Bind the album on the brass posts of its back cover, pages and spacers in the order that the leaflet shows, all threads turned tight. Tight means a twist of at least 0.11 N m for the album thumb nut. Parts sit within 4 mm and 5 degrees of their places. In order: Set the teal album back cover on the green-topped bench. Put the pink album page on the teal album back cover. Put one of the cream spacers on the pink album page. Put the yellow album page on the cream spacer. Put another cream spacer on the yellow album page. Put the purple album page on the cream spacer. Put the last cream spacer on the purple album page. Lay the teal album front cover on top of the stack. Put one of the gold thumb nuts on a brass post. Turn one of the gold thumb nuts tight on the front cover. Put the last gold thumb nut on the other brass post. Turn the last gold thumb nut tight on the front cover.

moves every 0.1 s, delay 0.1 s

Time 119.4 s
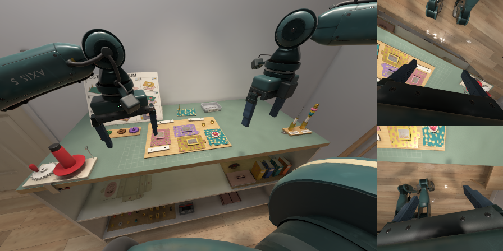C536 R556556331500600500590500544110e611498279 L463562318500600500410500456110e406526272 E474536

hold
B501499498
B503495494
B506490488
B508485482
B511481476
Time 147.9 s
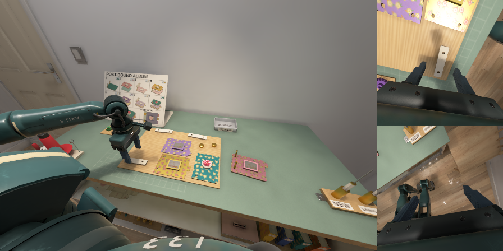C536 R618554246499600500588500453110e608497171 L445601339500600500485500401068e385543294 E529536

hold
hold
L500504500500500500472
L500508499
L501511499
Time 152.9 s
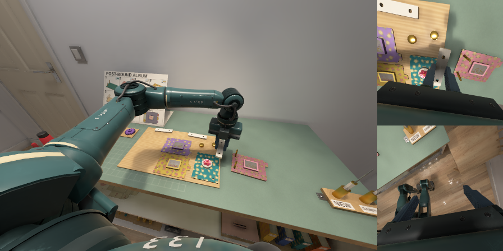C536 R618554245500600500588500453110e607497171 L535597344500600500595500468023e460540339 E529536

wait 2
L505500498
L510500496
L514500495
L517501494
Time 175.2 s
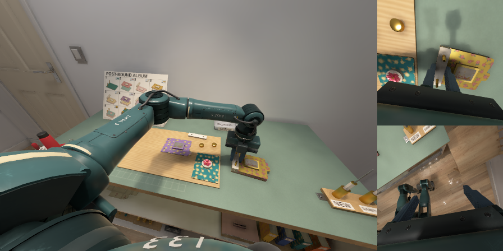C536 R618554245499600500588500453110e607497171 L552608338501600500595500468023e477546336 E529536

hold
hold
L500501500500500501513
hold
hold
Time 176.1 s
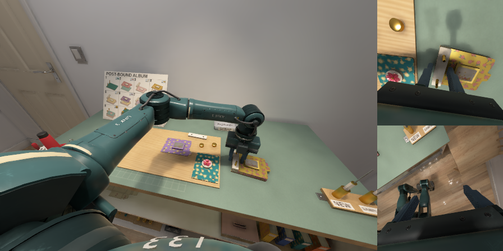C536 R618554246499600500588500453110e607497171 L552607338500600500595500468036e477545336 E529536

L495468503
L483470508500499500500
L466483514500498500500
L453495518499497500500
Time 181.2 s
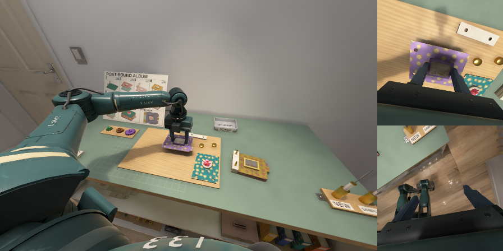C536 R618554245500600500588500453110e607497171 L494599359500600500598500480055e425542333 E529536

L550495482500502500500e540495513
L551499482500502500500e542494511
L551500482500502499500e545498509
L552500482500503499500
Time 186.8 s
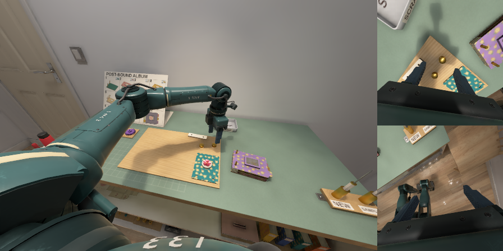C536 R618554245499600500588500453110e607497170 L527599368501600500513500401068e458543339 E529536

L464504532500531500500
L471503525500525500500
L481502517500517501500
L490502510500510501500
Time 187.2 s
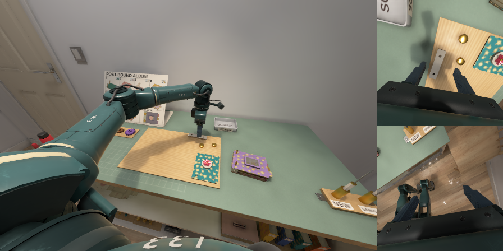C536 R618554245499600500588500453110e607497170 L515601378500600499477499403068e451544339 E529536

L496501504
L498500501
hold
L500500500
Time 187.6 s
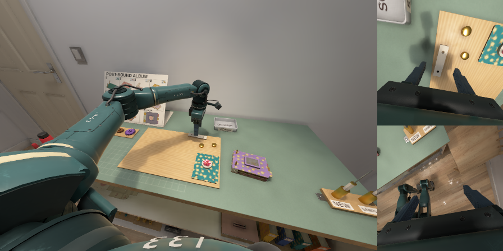C536 R618554245499600500588500453110e607497171 L513601380500600499473499404068e451544339 E529536

hold
L501502500500500500472
L500506500
L500510500
L500512499500501500500
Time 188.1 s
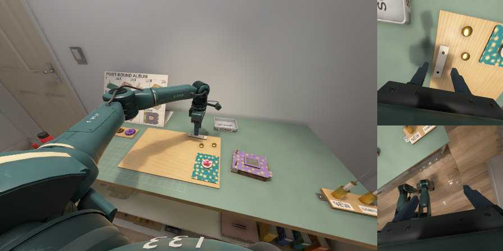C536 R618554245500600500588500453110e607497171 L513603380500600499474499404046e451545339 E529536

L500513499
L500514500
L499514500
L500512500
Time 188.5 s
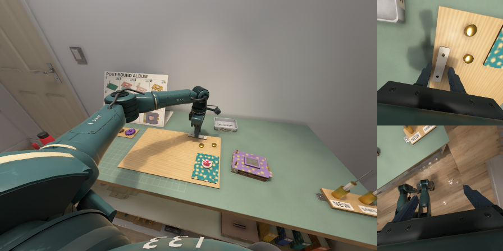C536 R618554246500600500588500453110e607497171 L513609379500600499473499404040e451548339 E529536

L500507500
L500504500
hold
L500501500
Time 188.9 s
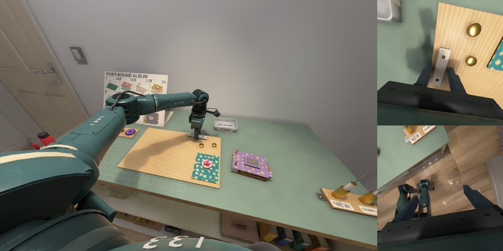C536 R618554245500600500588500453110e607497171 L513611379500600500473499404040e451549339 E529536

hold
hold
L500500500500500499460
hold
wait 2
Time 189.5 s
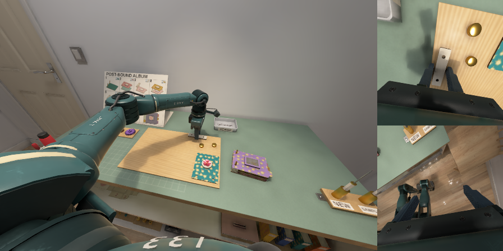C536 R618554245500600500588500453110e607497171 L513611379501600500473500404024e451549339 E529536

hold
hold
L500496500
L500489500
L501479498501498500500
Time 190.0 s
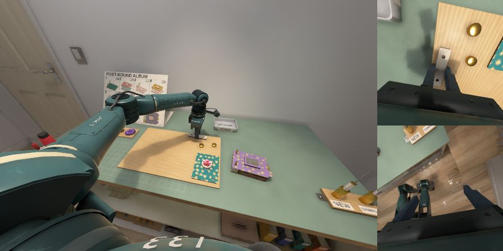C536 R618554246499600500588500453110e607497171 L513610379501600500473500404023e450548339 E529536

L504472493500495501500e500483501
L509472487500486501500
L513480480500475500500
L516489474500467500500
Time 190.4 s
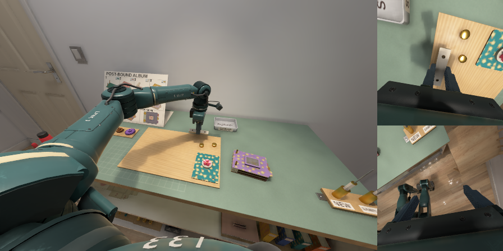C536 R618554245499600500588500453110e607497171 L516599376500600500487500401023e451542339 E529536

L517496472500465500500
L518499471500464500500
L518500472500464500500
L518500472500464500500
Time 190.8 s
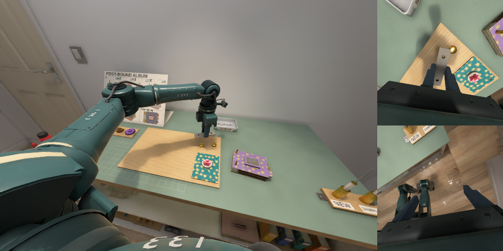C536 R618554245499600500588500453110e607497171 L522597365500600500530500405023e452541339 E529536

L518500471500464500500
L517500471500464500500
L516500472500465500500
L514500476500469500500
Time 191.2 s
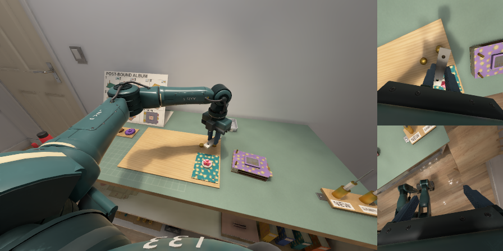C536 R618554245500600500588500453110e607497171 L531597352500600501578500437023e457541339 E529536

L512500481500476500500
L509500487499483500500
L505500493499490500500
L502500497
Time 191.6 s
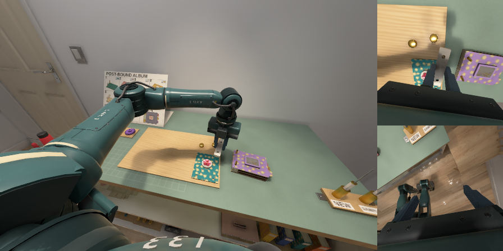C536 R618554245500600500588500453110e607497171 L535597345500600500594500465023e461541339 E529536

L500500499500499500500
hold
hold
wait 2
L505500498
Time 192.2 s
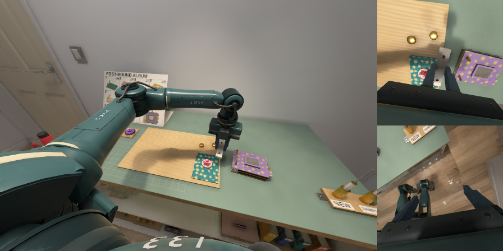C536 R618554245500600500588500453110e607497171 L535597344500600500594500467023e461541339 E529536

L510500496
L515501495
L517501494
L518501493
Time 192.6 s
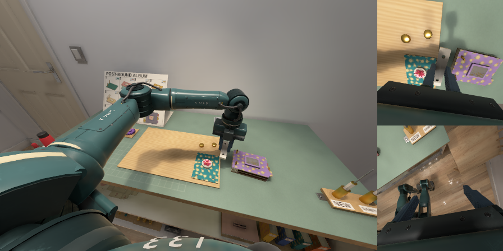C536 R618554246500600500588500453110e607497171 L541597343500600500594500467023e466541338 E529536

L518501493
L518502493
L518502494
L516502494
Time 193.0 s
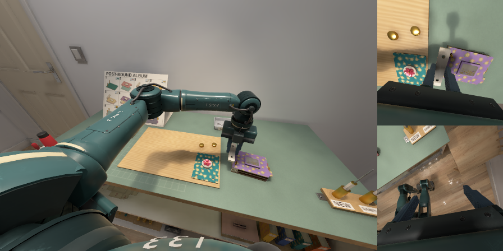C536 R618554246500600500588500453110e607497171 L548598340500600500594500467023e474542337 E529536

L512502496
L507503497
L502504499
L500505500
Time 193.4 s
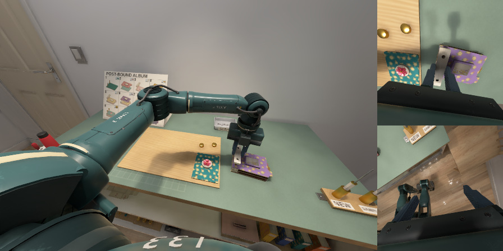C536 R618554245500600500588500453110e607497171 L552599338500600500594500467023e477542336 E529536

L500505500
L500506500
L500507500
L500509500
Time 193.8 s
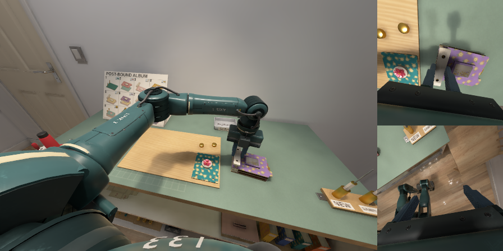C536 R618554245500600500588500453110e607497171 L552602338500600500594500467023e477544336 E529536

L500509500
L500508500
L500505500
hold
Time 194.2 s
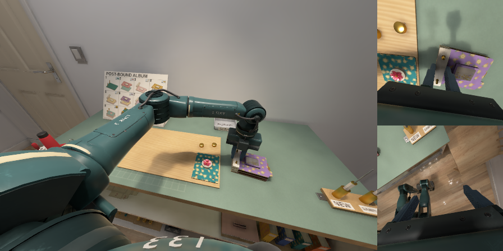C536 R618554245500600500588500453110e607497171 L552605338500600500594500467023e477545336 E529536

hold
L500501500500500500513
hold
hold
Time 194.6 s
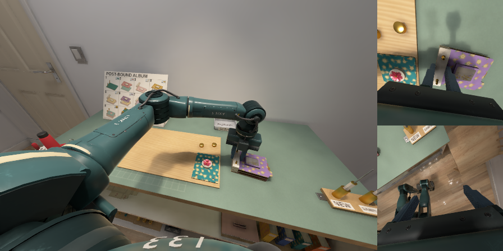C536 R618554246499600500588500453110e607497171 L552605339500600500594500467033e477545336 E529536

hold
L500496500
L500489500
L497480500500501500500
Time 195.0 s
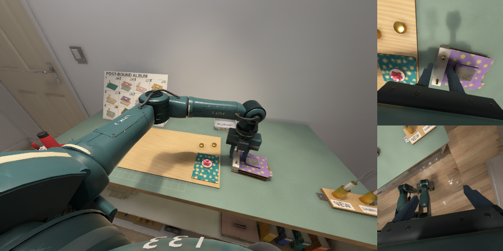C536 R618554246499600500588500453110e607497171 L552603339500600500594500467036e477544336 E529536

L492475499500504500500
L486478498500513500500
L480489498500524500500
L477498498500531500500
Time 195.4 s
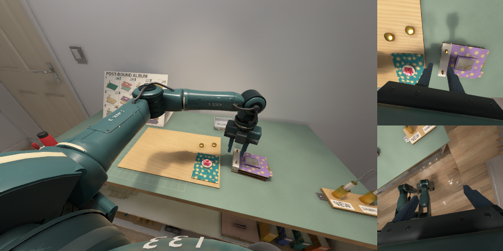C536 R618554245499600500588500453110e607497171 L547595338500600500587500450036e471541337 E529536

L475503498500534500500
L476504497499535500500
L476505497499535500500e476500503
L476504497500534500500
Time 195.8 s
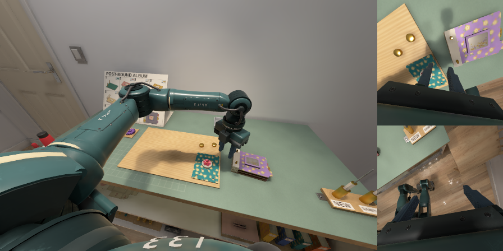C536 R618554246499600500588500453110e607496171 L536597337501600500551500414036e461541339 E529536

L476504497500534500500
L476505497500534501500
L477504498500533501500
L480504498500529500500
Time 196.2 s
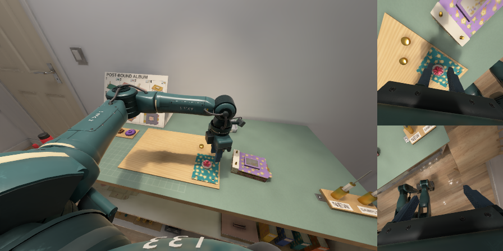C536 R613556243499600500588500452110e603498168 L523600333500600500505500400036e448544337 E529536

L484503498499524500500
L489502499499516500500
L494501499500509500500
L497500499500504500500
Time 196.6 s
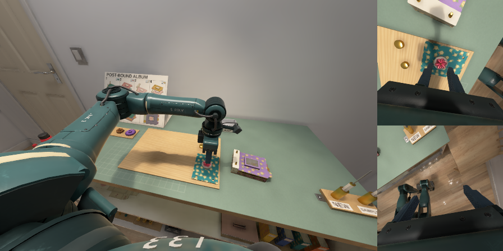C536 R613556243499600500588500452110e603498168 L518601333501600500479500402036e442544337 E529536

L499500500
hold
hold
hold
L500504500500500500522
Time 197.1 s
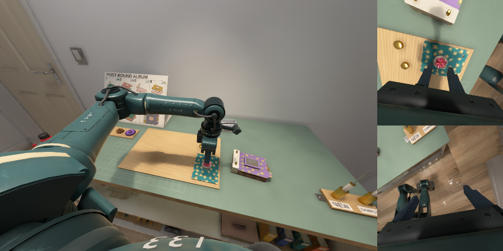C536 R613556243500600500588500452110e603498168 L517601333500600500478500402036e442544337 E529536

L500508500
L500512499
L501514499
L501515500
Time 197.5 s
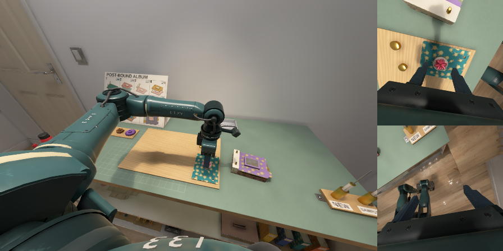C536 R613556243500600500588500452110e603498168 L517606332500600500478500402058e443547337 E529536

L500515500
L500513499
L500510500
L500506500
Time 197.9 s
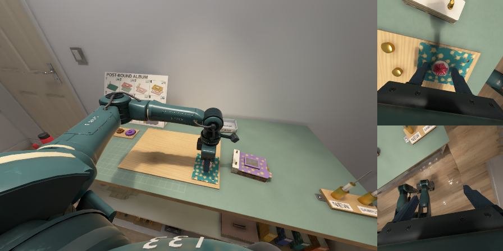C536 R613556243500600500588500452110e603498168 L518611332500600500478500402058e443549337 E529536

L500503500
L500501500
hold
hold
L500500500500500500460
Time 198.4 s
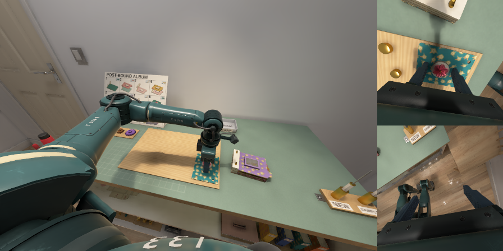C536 R613556243500600500588500452110e603498168 L518612333500600500478500402058e443550337 E529536

L500500500500500500460
L500500500500500500460
L500500500500500500460
L500500500500500500490
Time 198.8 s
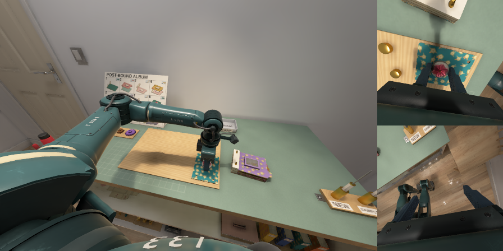C536 R613556243500600500588500452110e603498168 L517612333500600500478500402040e443550337 E529536

L500500500500500500490
L500499500500500500490
L500493500
L501484500
L504475500500503501500
